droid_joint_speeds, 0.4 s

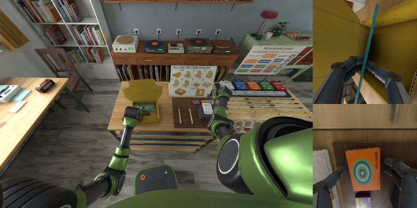R joints 40 38 48 27 -54 136, 612 -621 26, 0 0 -100, -99 10 0, 90, tips 0 -54 145, 12 53 147, -12 53 147. L joints -22 4 109 4 -96 14, 580 21 119, 79 -22 -57, -58 1 -81, 0, tips 0 7 143, 12 -7 146, -12 -10 146. Torso joints 697. Base. Head -10 54. Camera 106 -15 833, 58 -10 -81, -17 -99 0

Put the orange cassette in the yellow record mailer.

[0.00, 0.00, 0.00, 0.00, 0.00, 0.00, 0.29, 0.000, 0.000, 0.000, 0.000, 0.000, 0.000, 0.000, 0.000, 0.000, 0.07, -0.07, -0.01, 0.17, 0.05, -0.01, 1.00, 0.000, 0.000, 0.000, 0.000, 0.000, 0.000, 0.000, 0.000, 0.000, 0.000, 0.000, 0.000, 0.000, 0.00, 0.00]
